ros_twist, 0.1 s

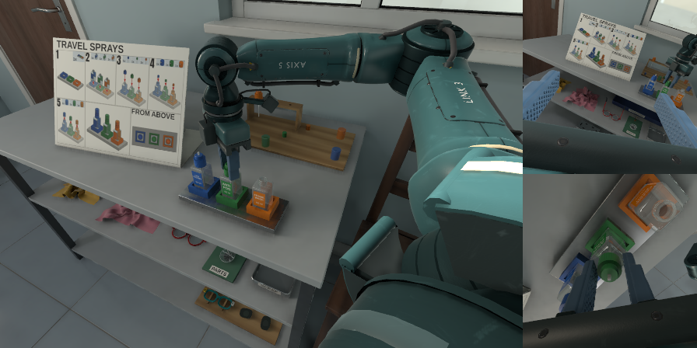R 441 -276 103, 0 0 -100, -98 21 0, 30. L 342 312 284, 71 -70 -7, -70 -71 3, 110. Base. Head -41 40. Camera 93 -56 430, 58 -50 -64, -66 -75 0

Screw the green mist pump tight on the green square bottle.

right_twist: {linear: {x: 0.000, y: 0.000, z: 0.000}, angular: {x: 0.00, y: 0.00, z: 0.00}}
right_gripper: {position: 0.044}
left_twist: {linear: {x: 0.000, y: 0.000, z: 0.000}, angular: {x: 0.00, y: 0.00, z: 0.00}}
left_gripper: {position: 0.110}
cmd_vel: {linear: {x: 0.000, y: 0.000}, angular: {z: 0.00}}
head: {pan: 0.00, tilt: 0.00}
